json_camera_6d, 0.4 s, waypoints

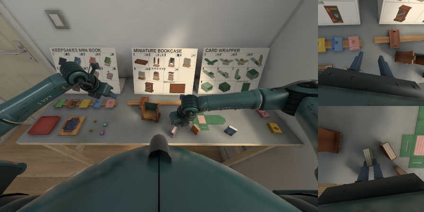R 105 94 578, -5 48 88, 97 -17 14, 14. L -254 -54 550, 12 25 96, 96 23 -17, 44. Base. Head 0 50. Camera 541, 0 -65 -76
{"right": {"position": [0.105, 0.094, 0.578], "rotation": [-0.221, -0.862, 0.456, 0.974, -0.173, 0.145], "gripper": 0.014}, "left": {"position": [-0.254, -0.054, 0.550], "rotation": [0.260, -0.942, 0.212, 0.959, 0.226, -0.174], "gripper": 0.044}, "base": [0.000, 0.000, 0.000], "head": [0.000, 0.868]}

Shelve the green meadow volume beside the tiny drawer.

{"right": {"position": [0.104, 0.068, 0.547], "rotation": [-0.221, -0.862, 0.456, 0.974, -0.173, 0.145], "gripper": 0.009}, "left": {"position": [-0.254, -0.054, 0.550], "rotation": [0.260, -0.942, 0.212, 0.959, 0.226, -0.173], "gripper": 0.044}, "base": [0.000, 0.000, 0.000], "head": [0.000, 0.868]}
